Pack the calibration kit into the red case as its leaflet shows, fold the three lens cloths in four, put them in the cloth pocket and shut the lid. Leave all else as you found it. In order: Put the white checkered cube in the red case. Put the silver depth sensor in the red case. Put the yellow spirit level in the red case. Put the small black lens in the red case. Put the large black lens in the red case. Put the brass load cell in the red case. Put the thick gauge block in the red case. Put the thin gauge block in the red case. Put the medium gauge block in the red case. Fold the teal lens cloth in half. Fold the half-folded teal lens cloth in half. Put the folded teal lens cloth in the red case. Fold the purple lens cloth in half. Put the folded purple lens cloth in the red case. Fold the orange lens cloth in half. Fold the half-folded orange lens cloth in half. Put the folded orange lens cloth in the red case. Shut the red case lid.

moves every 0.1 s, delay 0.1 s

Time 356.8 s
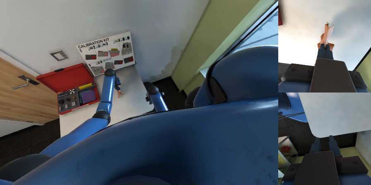C566 R521713320499600500462500593028e544648246 L444701350499600500593501538003e438640269 E478566

B517553500
B515549500
B513539500
B509526500
B504512500
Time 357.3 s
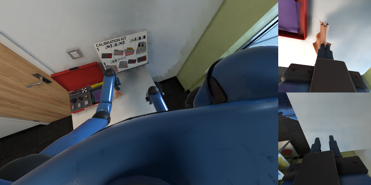C566 R524712321501600500462501593028e552648246 L447702350501600500593499538003e445640270 E478566

hold
R504500500
hold
hold
hold
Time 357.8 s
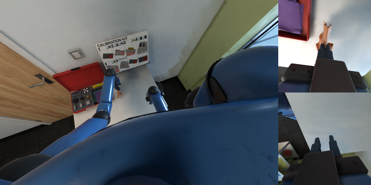C566 R522713320500600500462500593028e549648246 L445701350500600500593500538003e442640270 E478566

hold
hold
L501499500
hold
hold
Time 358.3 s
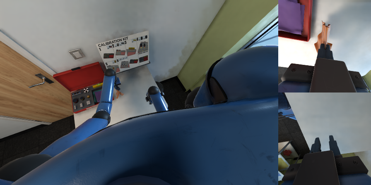C566 R522713320500600500462500593028e550648246 L446701350500600500593500538003e444640270 E478566

hold
hold
hold
hold
hold
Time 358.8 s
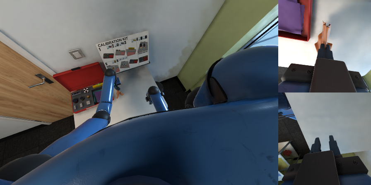C566 R523713320500600500462500593028e551648246 L446701350500600500593500538003e444640270 E478566

hold
hold
hold
hold
hold
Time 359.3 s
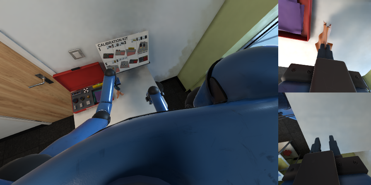C566 R522713320500600500462500593028e550648246 L445701350500600500593500538003e444640270 E478566

hold
hold
hold
hold
L498500502
L497500504
